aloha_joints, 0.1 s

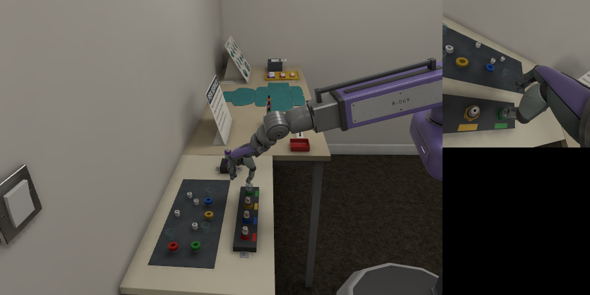R joints -16 77 50 -25 -46 44, 662 132 80, 2 2 -100, 97 -26 1, 40, tips 15 20 122, 23 75 123, 6 75 123, -8 30 72, -19 31 66. Torso joints 697. Base. Camera 423 1030 671, 28 -84 -46, -96 -29 -6
[-0.278, 1.349, 0.050, -0.430, -0.802, 0.760, 0.43, 0.015, 0.020, 0.122, 0.023, 0.075, 0.123, 0.006, 0.075, 0.123, -0.008, 0.030, 0.072, -0.019, 0.031, 0.066, 0.697, 0.000, 0.000, 0.000]

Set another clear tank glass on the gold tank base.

[-0.268, 1.370, 0.102, -0.411, -0.824, 0.724, 0.43, 0.015, 0.020, 0.122, 0.023, 0.076, 0.123, 0.006, 0.075, 0.123, -0.008, 0.031, 0.076, -0.018, 0.032, 0.071, 0.697, 0.000, 0.000, 0.000]
